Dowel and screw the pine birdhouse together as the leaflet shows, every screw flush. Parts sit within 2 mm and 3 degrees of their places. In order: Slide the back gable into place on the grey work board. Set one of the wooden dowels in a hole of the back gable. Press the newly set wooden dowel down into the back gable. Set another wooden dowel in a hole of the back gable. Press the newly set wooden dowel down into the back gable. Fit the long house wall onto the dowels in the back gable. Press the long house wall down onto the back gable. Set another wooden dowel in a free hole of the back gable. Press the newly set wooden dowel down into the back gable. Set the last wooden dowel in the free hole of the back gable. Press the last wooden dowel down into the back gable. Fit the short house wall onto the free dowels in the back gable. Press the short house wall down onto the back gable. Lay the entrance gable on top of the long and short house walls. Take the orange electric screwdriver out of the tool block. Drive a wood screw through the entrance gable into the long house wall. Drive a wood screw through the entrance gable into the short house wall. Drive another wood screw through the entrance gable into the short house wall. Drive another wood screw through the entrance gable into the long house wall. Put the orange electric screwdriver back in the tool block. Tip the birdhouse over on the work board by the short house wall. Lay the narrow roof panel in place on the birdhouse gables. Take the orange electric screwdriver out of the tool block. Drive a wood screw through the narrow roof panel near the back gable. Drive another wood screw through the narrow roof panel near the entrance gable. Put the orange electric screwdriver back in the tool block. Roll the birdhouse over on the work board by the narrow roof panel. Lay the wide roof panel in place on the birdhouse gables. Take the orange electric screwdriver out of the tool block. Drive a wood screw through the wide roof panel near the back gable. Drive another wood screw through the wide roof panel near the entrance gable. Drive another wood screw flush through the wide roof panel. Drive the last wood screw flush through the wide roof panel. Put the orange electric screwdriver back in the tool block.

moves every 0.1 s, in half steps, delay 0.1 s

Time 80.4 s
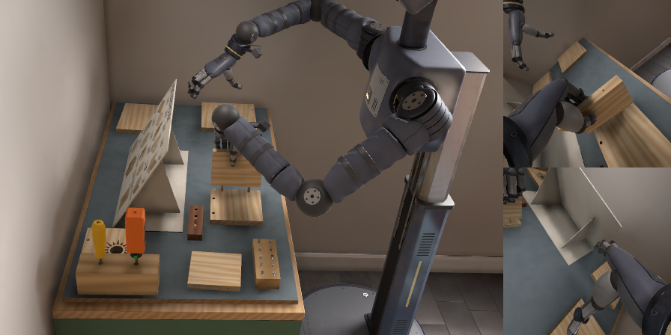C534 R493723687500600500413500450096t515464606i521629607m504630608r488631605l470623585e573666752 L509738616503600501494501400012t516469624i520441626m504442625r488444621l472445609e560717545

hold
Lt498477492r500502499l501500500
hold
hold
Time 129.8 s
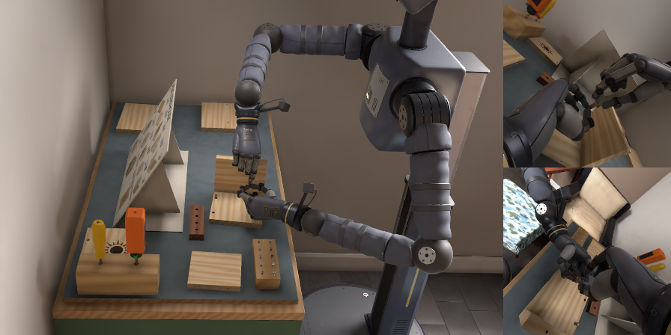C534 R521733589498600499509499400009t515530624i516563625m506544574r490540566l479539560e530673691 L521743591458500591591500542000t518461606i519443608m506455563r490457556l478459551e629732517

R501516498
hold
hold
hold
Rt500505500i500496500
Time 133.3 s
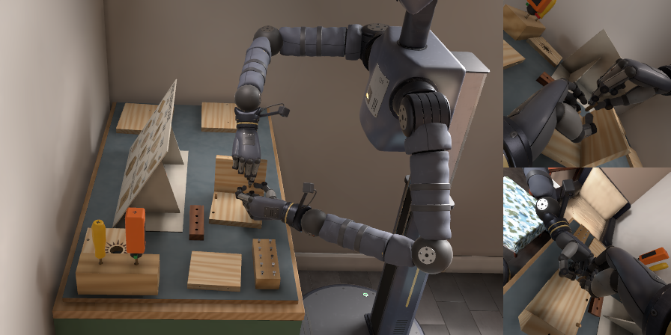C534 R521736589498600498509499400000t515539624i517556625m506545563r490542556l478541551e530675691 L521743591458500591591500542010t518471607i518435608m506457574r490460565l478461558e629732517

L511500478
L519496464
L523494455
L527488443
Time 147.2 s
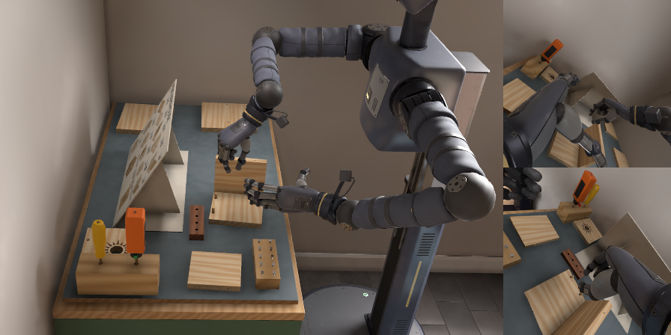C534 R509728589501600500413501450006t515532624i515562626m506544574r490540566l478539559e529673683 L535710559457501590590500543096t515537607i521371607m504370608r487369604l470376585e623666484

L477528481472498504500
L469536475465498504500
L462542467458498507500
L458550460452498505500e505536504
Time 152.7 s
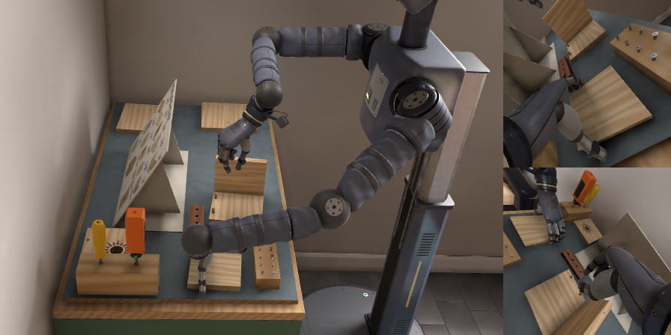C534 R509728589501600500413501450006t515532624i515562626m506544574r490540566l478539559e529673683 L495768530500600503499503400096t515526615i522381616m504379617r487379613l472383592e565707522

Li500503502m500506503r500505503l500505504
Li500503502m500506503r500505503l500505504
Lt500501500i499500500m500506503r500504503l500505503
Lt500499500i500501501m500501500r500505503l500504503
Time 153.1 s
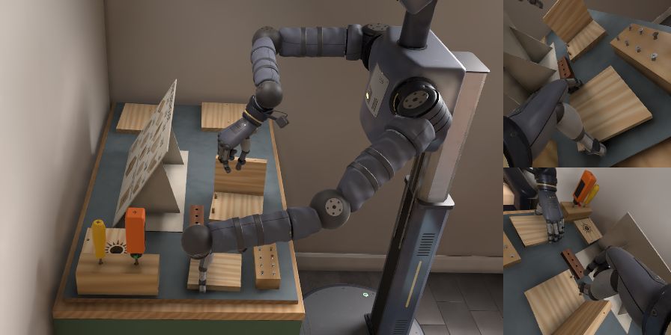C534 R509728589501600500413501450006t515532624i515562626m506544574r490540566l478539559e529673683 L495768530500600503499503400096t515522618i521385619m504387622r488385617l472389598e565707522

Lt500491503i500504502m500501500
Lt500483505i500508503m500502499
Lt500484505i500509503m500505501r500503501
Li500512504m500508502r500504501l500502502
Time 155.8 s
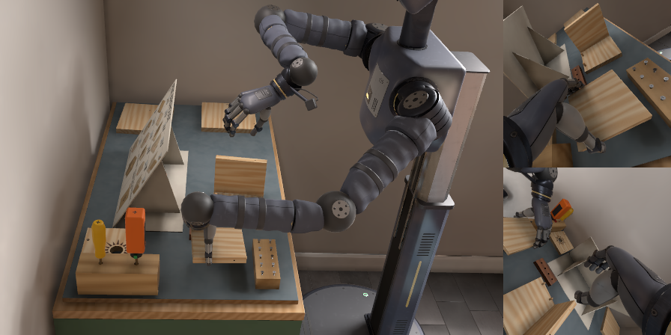C534 R514697592466593512416475453052t515513624i521581625m504580625r487580622l473580609e529655677 L496749536511599500513499401096t515518620i521387620m504389623r488388619l471395602e567705517

R521412505511504530500t500503500i500496500m500498500r500498500l500499500 L507454552492466470500
R516426505510504524500t500501500i500499500m500498500 L505454551492466470500
R511444505508502520500t500506500i500497500m500497500e518452481 L505456551493466473500t496488503r500507502
R508466503505502514500t500501500i500499500m500499500e516456492 L506456549493466473500
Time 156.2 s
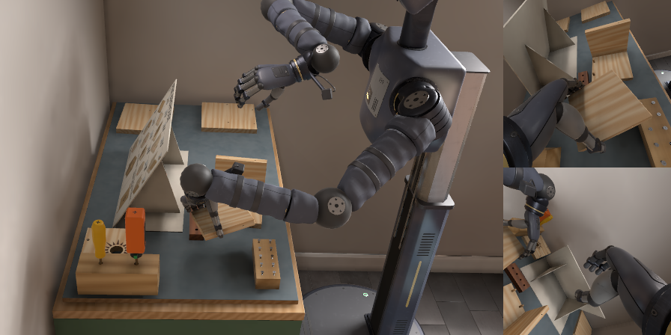C534 R518679593448583520421461453048t515515624i521579625m504578625r487578622l473579609e533641671 L498739547533594500537487408096t515518620i521387620m504389623r488388619l471395602e565704519

R503486502t500505500i500496500m500498500 L506456549492466470500
Rt500499500i500499500 L506456549492466470500
L506456549493468473500e484478505
Ri500501500 L506456549493468473500t498488503e485464494
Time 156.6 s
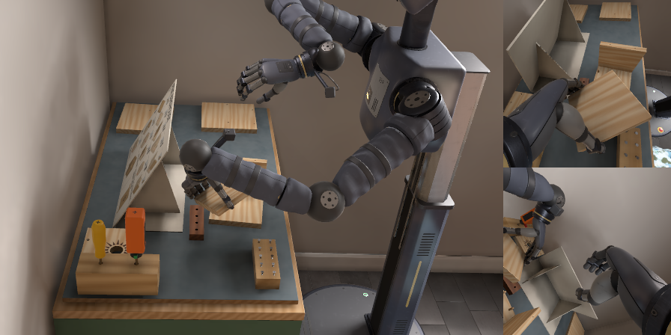C534 R518676594444580521422458453043t515518624i521576625m504577625r487578622l473579609e535635670 L500729558552585505554472421096t514519620i521387620m504389623r488388619l471395602e561703523

L508456547494466471500e484464495
L509456546494464471500e484472501
L509456546493466473500e483470503
L508456547493466473500e483468503
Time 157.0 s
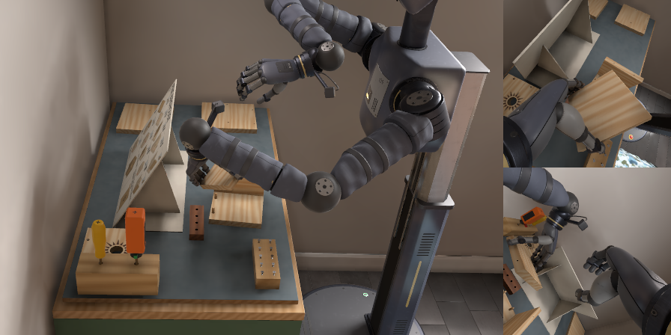C534 R518676594444580521422458453044t515517624i521577625m504576625r487578622l473579609e535635670 L503719569566573516565455439096t514519620i521387620m504389623r488388619l471395602e558696522

L508456547492466470500e485468504
L508456547492466470500t499488503i499512504e483472510
L509456546493466473500e488474506
L509458546493468473500e489470505
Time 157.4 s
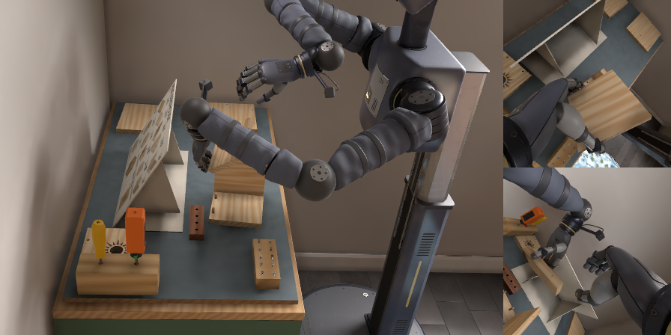C534 R518676594444580521422458453044t515517624i521577625m504576625r487578622l473579609e535635670 L505709580575558531566437459096t515519620i521387620m504389623r487388619l471395602e554689523

L510460544494468474500
L509464539495472476500
L506472529496478482500
L503482520497486488500
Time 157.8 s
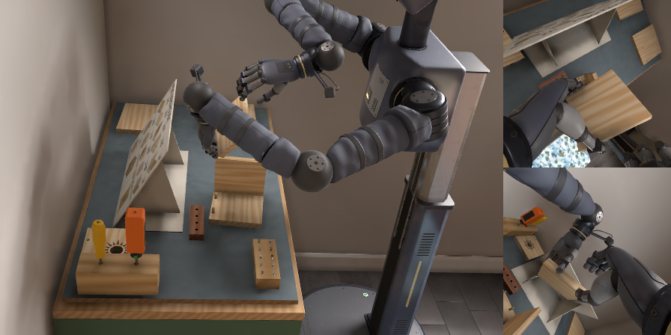C534 R518676594444580521422458453044t515517624i521577625m504576625r487578622l473579609e535635670 L507700590577546545560423477096t515519620i521387620m504389623r487389619l471395602e552684525

hold
L502498501
hold
hold
R494510505494506501500
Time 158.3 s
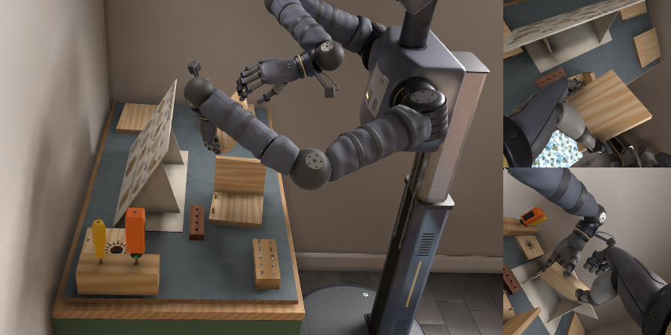C534 R518676594444580521422458453044t515517624i521577625m504576625r487578622l473579609e535635670 L507698592576544548558421480096t515519620i521387620m504389623r487389619l471395602e551683526

R487522511490512500500
R483528513488512499500
R481532513490510500500
R480534510494506501500
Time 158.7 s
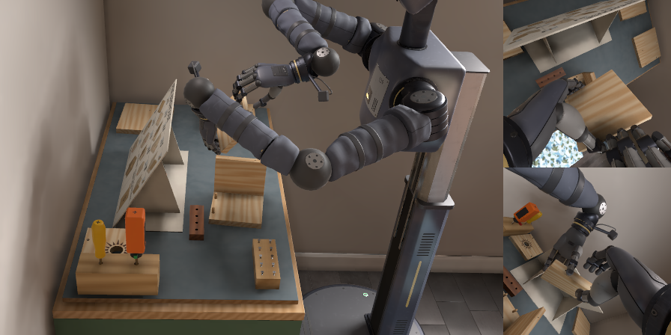C534 R514682596446582519418455463044t515517624i521577625m504576625r487578622l473579609e533640671 L507698592576544548558421480096t515519620i521387620m504389623r487389619l471395602e551684526

R480532508
R480530508
R483526507
R489516505e498504506
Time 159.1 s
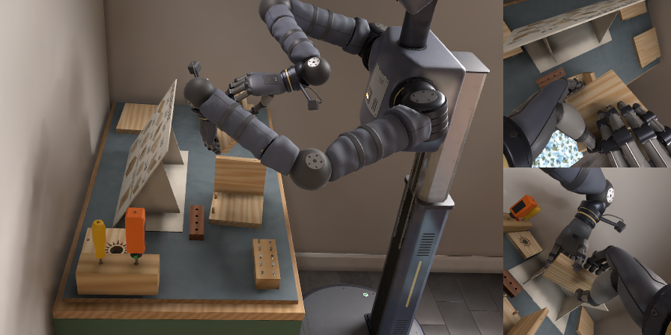C534 R510689598446582519418455464044t515517624i521577625m504576625r487578622l473579609e532645673 L507698592576544548558421480096t515519620i521387620m504389623r487389619l471395602e551684526

Re501498498
hold
hold
hold
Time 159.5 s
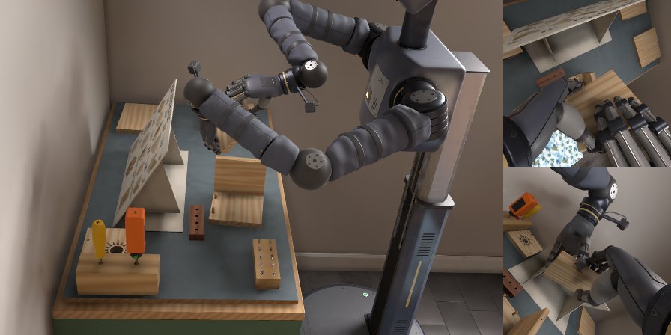C534 R509689598446582519418455464044t515517624i521577625m504576625r487578622l473579609e532644673 L507698592576544548558421480096t515519620i521387620m504389623r487389619l471395602e551683526

Rt500504500i500496500m500496500r500495500l500496500
Rt500505500i500495500m500495500l500495500 Lt497489502i500512504m502508502r500508503
R502500501t500505500i500495500m500495500r500494500
Rt500504500i500495500m500495500r500494500l500495500
Rt500504500i500495500m500495500r500494500l500495500 Lr501510503
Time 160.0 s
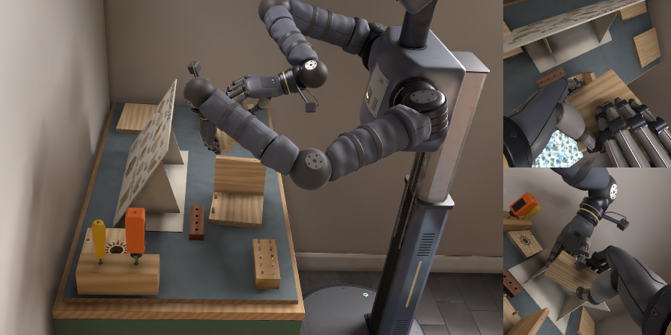C534 R510689598446582519418455464035t515521624i521572625m504571625r487572622l472574609e532644673 L507698592576544548558421480096t515518620i521387620m504389623r487388620l471395602e551684526

Rt500504500i500495500m500495500r500494500l500495500
Rt500504500i500495500m500495500r500494500l500495500
Rt499505500i500495500m500495500r500494500l500495500
Rt499505500i500495500m500495500r500494500l500495500
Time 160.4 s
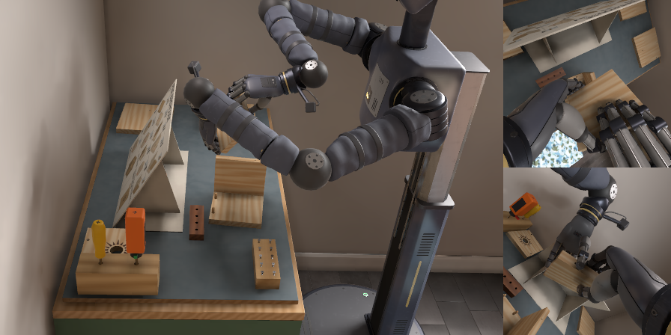C534 R510689598446582519418455464025t516526625i521566625m504565625r487564622l472568609e532644673 L507698592576544548558421480096t515518620i521387620m504389623r488388620l471395602e551683526

Rt500505500i500495500m500495500r500494500l500495500
Rt500505500i500495500m500495500r500494500l500495500
Rt500501500i500495500m500495500r500499499l500495500
Ri500494500m500494500l500494500
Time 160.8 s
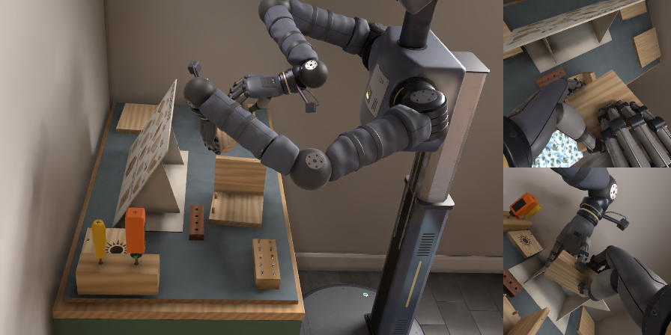C534 R510689598446582519418455464015t515529625i521560626m504560626r487559623l472562609e532644673 L507698592576544548558421480096t515518620i521387620m504389623r488388620l471395602e551683526

Rt501508498i500497499m500499499r500498499l500495500
Rt501518495i500494497m500498498r500498500
Rt502526491i499491496m500496497r500498499
Rt502526491i499489496r501497499l501498499
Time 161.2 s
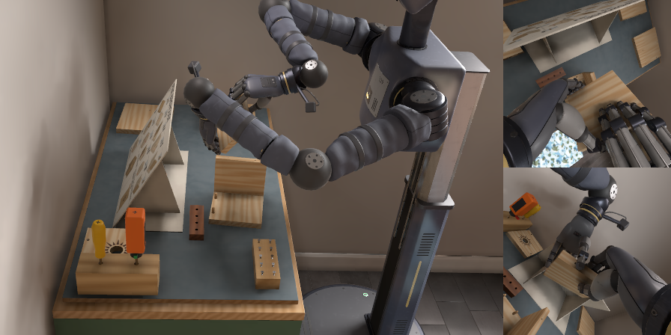C534 R510689598446582519418455464013t515530625i521559625m504559625r487558622l472557610e532644673 L507698592576544548558421480096t515518620i521387620m504389623r488388620l471395602e551683526

Ri499488496m500494497
Li500513504m501509501
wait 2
Lt498495501i500507502m500504501r500505502
Lt500499500i500499500m500500501r500499500
Lt500501499i500498499m500498499r500498499l500498499
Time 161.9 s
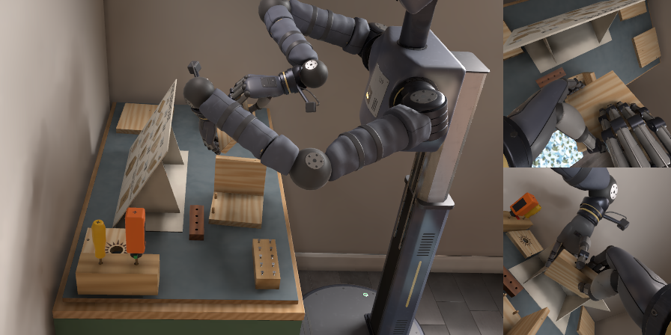C534 R510689598446582519418455464012t515531625i521559626m504558625r488558621l472556609e532644673 L507698592576544548558421480096t515518620i521387620m504389623r488388620l471395602e551683526

Lt500503498i500497498m500497498r500497498l500497498
Lt500504498i500497497m500497497r500497498l500496497
Lt500507496i500492494m500490493r500492494l500490492
Lt498513492i500486489m500485488r500488489l498484486
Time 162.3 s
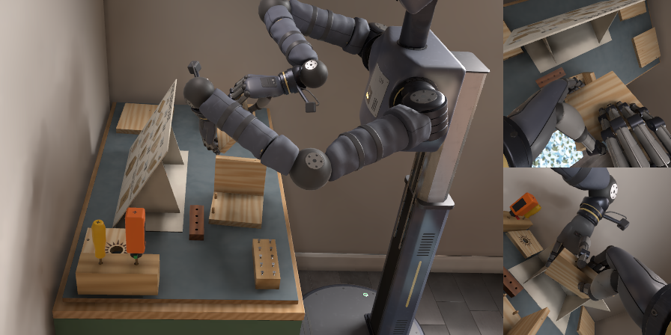C534 R510689598446582519418455464012t516531625i521559626m504559625r488557621l472556609e532644673 L507698592576544548558421480096t516522618i522383617m504385621r488384617l472394601e551683526

Lt498512490m500486488r500490491
Lt500509491r500491492
Lr500494495l499495494
Rt500524491i499487495l500500501
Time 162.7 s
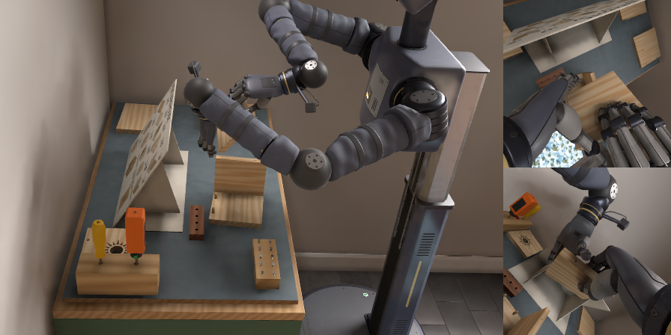C534 R510690598446582519418455464012t516531625i521559626m504559625r488557621l472556609e532644673 L507698592576544548558421480096t514535608i522371607m504371609r488373607l470379588e551683526

hold
Ll500498498
Rl500498499
hold
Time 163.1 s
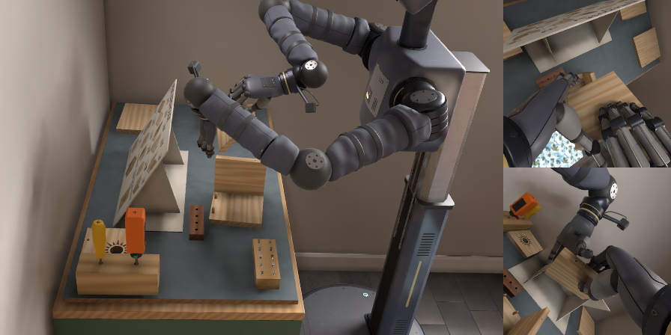C534 R510690598446582519418455464012t516532624i520560626m504559625r488557621l472556610e532644673 L507698592576544548558421480096t515536606i522370607m504370608r488369604l469375584e551683526

hold
R494516498495504494500 L483490490e497480500
R486536495491508486500 L465480477e488458506
R479554492488510479500 L456478466498502506500
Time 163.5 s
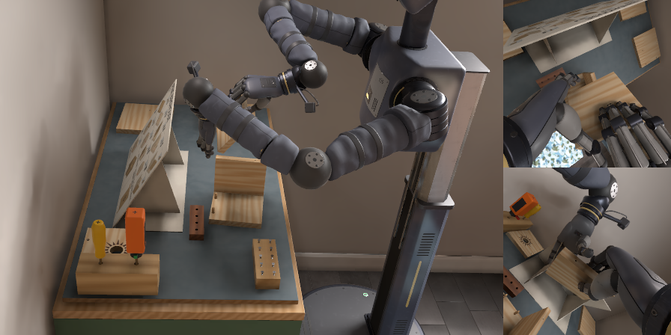C534 R509691598448583519417456466012t516532624i520560626m504559625r488557621l472555609e531646673 L506697591576544548558421480096t515536606i522370607m504370608r488369604l469375583e551682526

R473566490486510475500 L456484458495504514500
R470576491484512471500e492554504 L480506453489508529500
R471582489481514469500t499523492i500486495r500497499l501500500e494558505 L504530451484514543500
R472584487481514469500e495564506 L518540448482518546500
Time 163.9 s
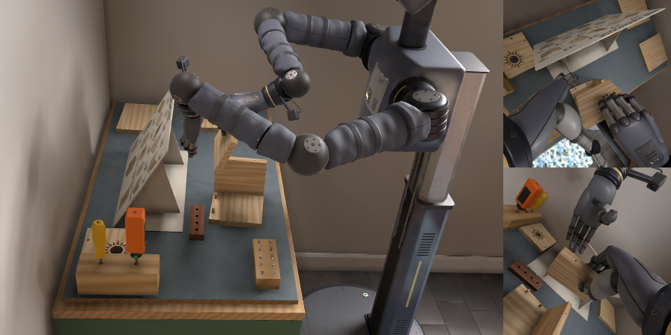C534 R504706596467593513407470477012t516532624i520560626m504559625r488557621l472555609e529657674 L497696582572554543566427481096t515536606i522370607m504370608r488369604l469375583e550675526

R471582489481514469500 L519542450482516549500
R470578493483514473500 L518544451482516549500
R476572500485512477500e502546504 L518544451482518549500
R487556508491506486500 L518544451482518549500e569528442
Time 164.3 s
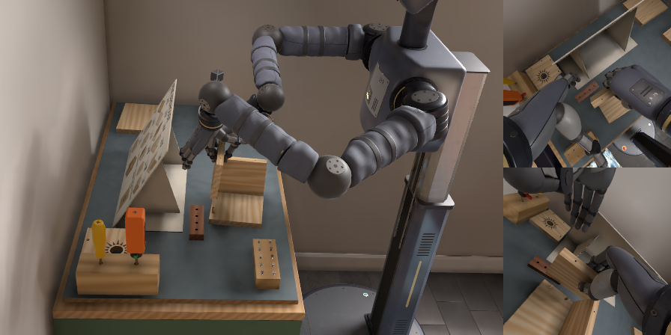C534 R498725593490600502401491491012t516532625i520560626m504559625r488557621l473555609e529671675 L500706570551582525586453479096t515536606i522370607m504370608r488369604l469375583e561679511

R495540516496502495500 L520544452482516549500
R502532518498500499500 L521544454483514544500
R503524517 L519540457485514541500
R502514511 L513534465487512535500
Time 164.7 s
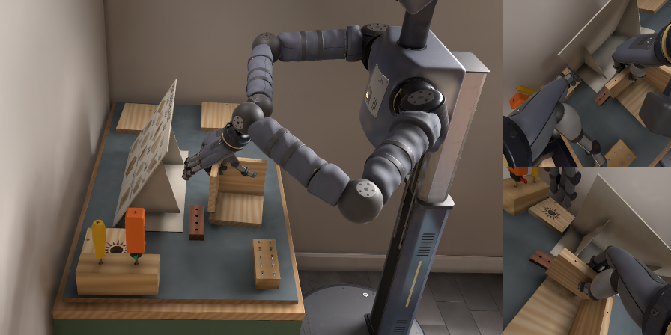C534 R497735595498600498400497494012t516532625i520560626m504559625r488557621l473555609e529677678 L503717558519598508595483472096t515536606i522370607m504370608r488369604l469375583e578684498

L510524475490510525500
Rt498523491i500486494m500495498l499500500 L507514487496506512500
hold
L500500500500500500500
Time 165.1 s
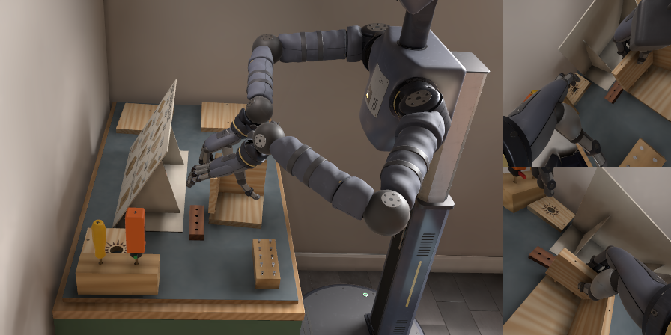C534 R497737597497600497400497494012t515532625i521559626m504559625r488557621l473555609e530678680 L504723552500600500594500466096t515536606i522370607m504370608r488369604l469375583e589685493

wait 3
Rl501499500
hold
R502498501
hold
hold
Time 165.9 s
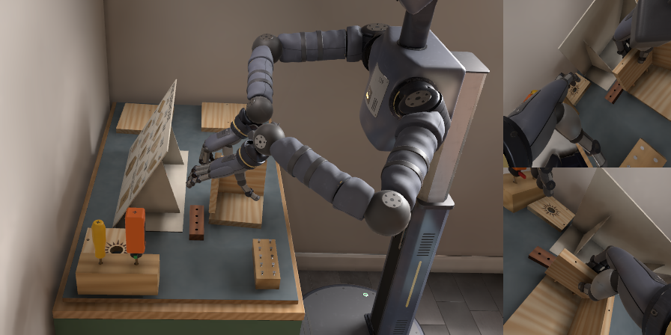C534 R497737597497600497400497494012t515531624i521559625m504559625r488557621l472556609e529678680 L504723552500600500594500466096t515536606i522370607m504370608r488369604l469375583e589685493

R499500504501504496500
R498502506503508492500
R499502504
hold
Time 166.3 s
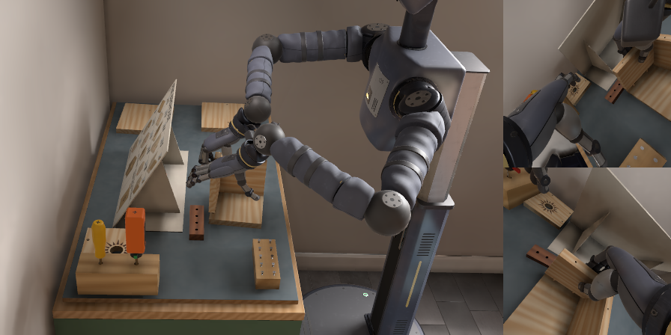C534 R497738598501600499400501498012t515531624i521559625m504559625r488557621l472556609e529678679 L504723552500600500594500466096t515536606i522370607m504370608r488369604l469375583e589685493

R502500501
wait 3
R500498500501500498500
R500498503
hold
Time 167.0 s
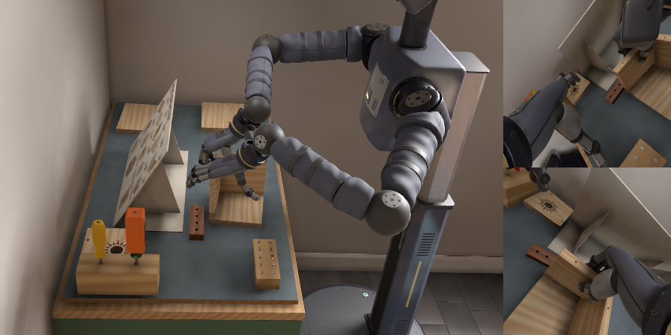C534 R497738598501600499400501498012t515531624i521559625m504559625r488557621l472556609e530678679 L504723552500600500594500466096t515536606i522370607m504370608r488369604l469375583e589685493

R500502503
hold
R500502500
hold
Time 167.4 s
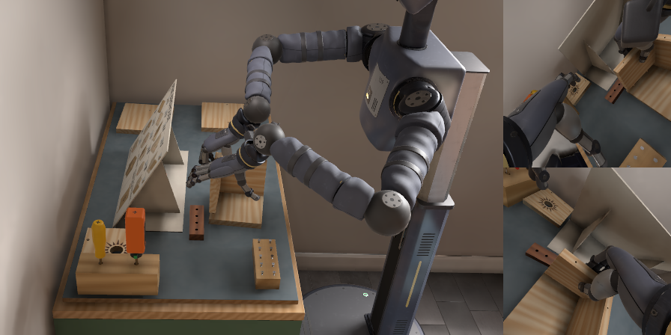C534 R497738598501600499400501497012t515531624i521559625m504559625r488557621l472556609e530678679 L504723552500600500594500466096t515536606i522370607m504370608r488369604l469375583e589685493

hold
hold
R502502501
R502504501
R500506500
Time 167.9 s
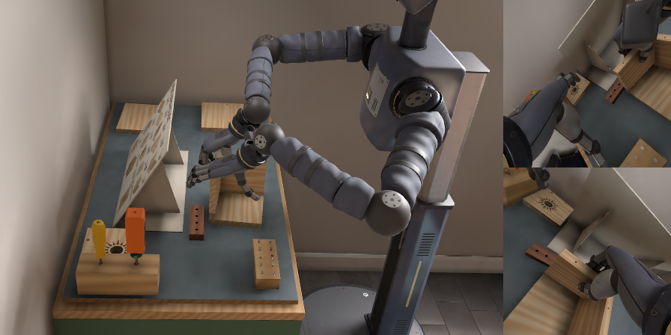C534 R497739598501600499400501497012t515531624i521559625m504559625r488557621l472556609e530678679 L504723552500600500594500466096t515536606i522370607m504370608r488369604l469375583e589685493

R500508500
R500508500
R500506500
R502506501
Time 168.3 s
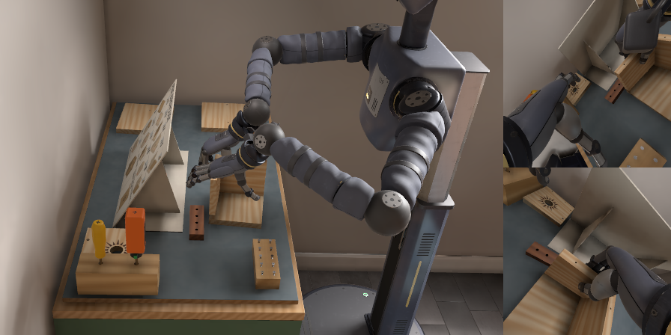C534 R497740598501600499400501498012t515531624i521559625m504558625r488557621l472556609e530679679 L504723552500600500594500466096t515536606i522370607m504370608r488369604l469375583e589685493

hold
R500504500
hold
Rt499530488i499484494m501493498r500495498
Rt504546474i498474488m501488495r501493497l501498499
Rt508556459i498467481m501484492r501491496l501497499
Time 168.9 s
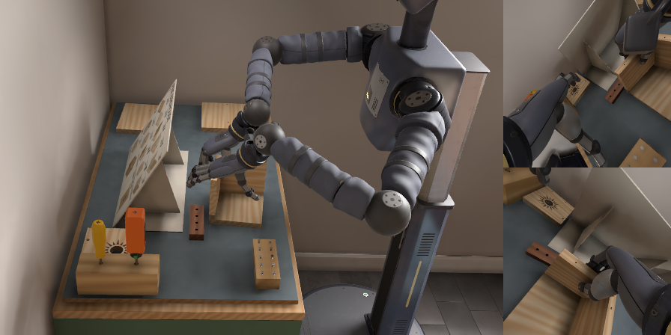C534 R497741598501600499400501498012t515531624i521559625m504558625r487557621l472556609e530679679 L505723552500600500594500466096t515536606i522370607m504370608r488369604l469375583e589685493

Rt508557458i498466480
Ri497465480m501483491
Rr501491496
R500504500500500500500
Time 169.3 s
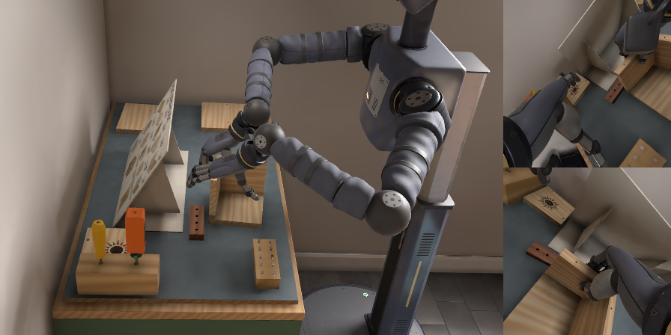C534 R497741598501600499400501497011t515532624i521559625m504558625r487557621l472555609e530679679 L505723552500600500594500466096t515536606i522370607m504370608r488369604l469375583e589685493

hold
R502508501
R500514500
R500518500
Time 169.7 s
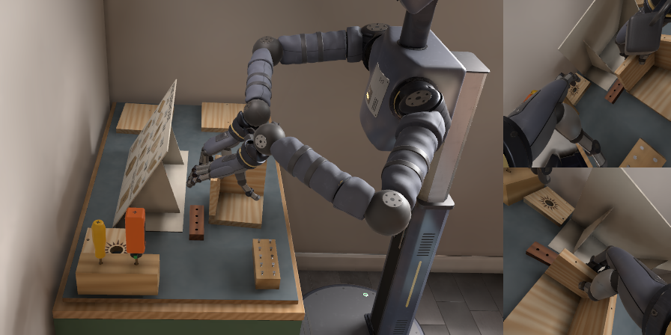C534 R497741598501600499400501497011t515532624i521558625m504558625r487556621l472555609e530680679 L505723552500600500594500466096t515536606i522370607m504370608r488369604l469375583e589685493

R500520500
R500524500
R500528500
R500532500 L496502499
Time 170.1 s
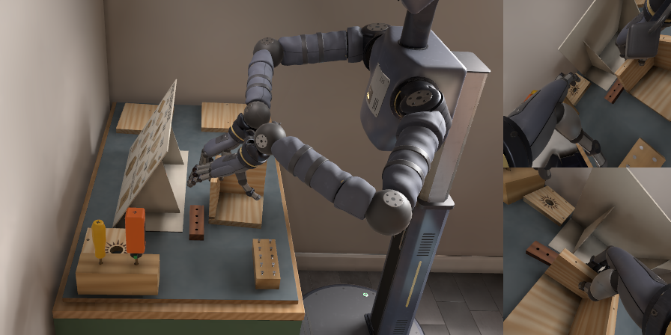C534 R497742598500600499400500497011t515532624i521558625m504557625r487556621l472555609e530681679 L505722552500600500594500466096t515536606i522370607m504370608r488369604l469375583e589685493

R500534500t511557457i498466481m501482491r501493497l501497499
R502536501
R502538501
R502538501
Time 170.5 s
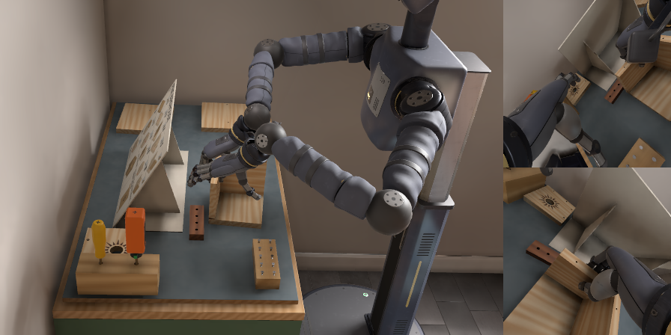C534 R497744598500600499400500497010t515532624i521558625m501557625r487556621l472555609e530682679 L505722552500600500594500466096t515536606i522370607m504370608r488369604l469375583e589685493

R502538501
R502540501
R502540501
R502536501
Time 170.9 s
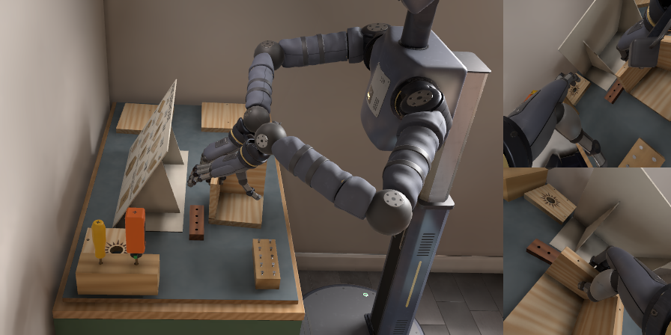C534 R497746598500600499400500496010t517531624i520557625m501556624r487555620l472554609e530683679 L505722552500600500594500466096t515536606i522370607m504370608r488369604l469375583e589685493

R502538501
hold
R502534501
hold
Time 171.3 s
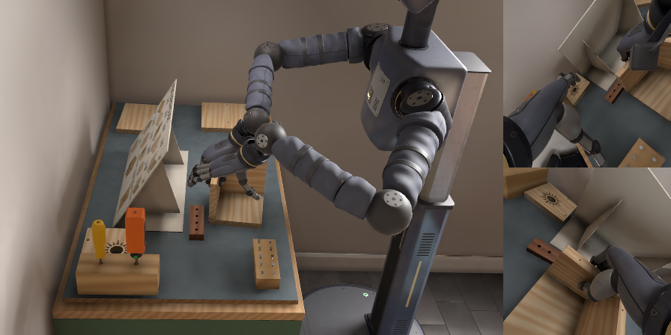C534 R497747598500600499400500496010t517532624i520557625m500556624r487555620l472554609e531684679 L505722552500600500594500466096t515536606i522370607m504370608r488369604l469375583e589685493

hold
R502520501t504541480i499479490m503489495r501496499l500499500
R502510501t500508498i500496499m501498499r500499500l500499500
R502502501t500499500i499501500m500501500r500501500l500501500
R503498500t499498500i499502500m499502500r500503500l499503500
R504496501t500497499i499503500m499503500r500504500l500503500
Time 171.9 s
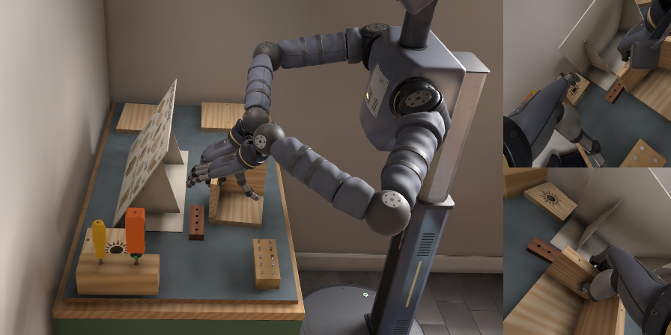C534 R497747598501600499400501496013t517530624i521559626m501557625r487556621l472554609e530684679 L504723552500600500594500466096t515536606i522370607m504370608r488369604l469375583e589686493

Rt499496500i500506500m499507500r500507500l500507500
Rt499489500i499515499m501516500r500512500l500515500
R500496500i500516499m501517500r500516501l500519500
R500482500t499493500i500510499m503511500r500512501
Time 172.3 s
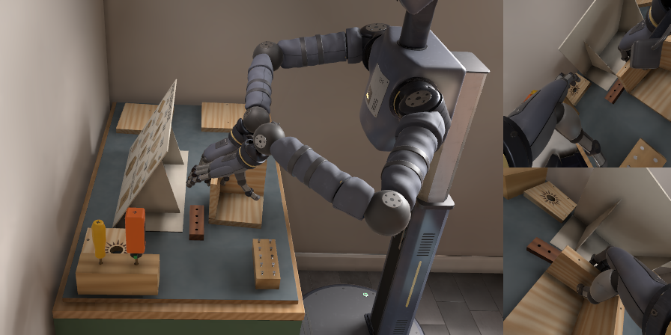C534 R497746598501600499400501497026t517525624i521566626m500565625r487564621l472562609e530683679 L504722552500600500594500466096t515536606i522370607m504370608r488369604l469375583e589685493

R500462500t499498500i500502500m503503500r501506501l500508500
R499446502r501502500l500503500e494464505
R500438500e494464501
R500444500e496472502
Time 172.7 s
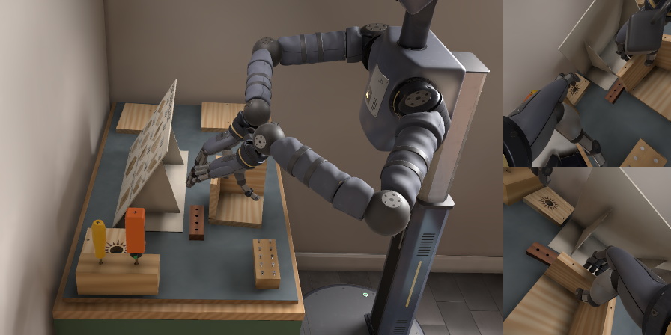C534 R497737598501600499400501497042t515518624i521575625m503576625r488575622l472577609e529677680 L504723552500600500594500466096t515536606i522370607m504370608r488369604l469375583e589685493

R502458501e497478500
R499478502
hold
hold
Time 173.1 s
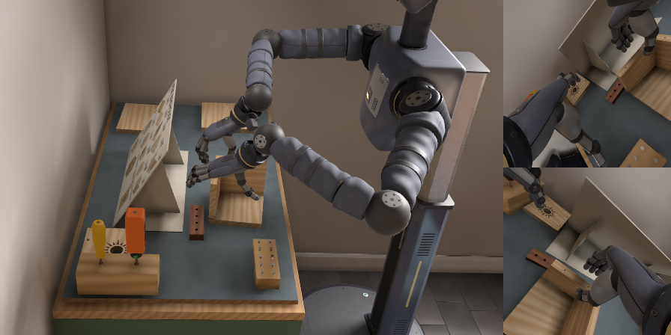C534 R497729598501600499400501497042t515518624i521575625m504575625r488576622l472578609e529674680 L504723552500600500594500466096t515536606i522370607m504370608r488369604l469375583e589685493

hold
hold
hold
R500502500
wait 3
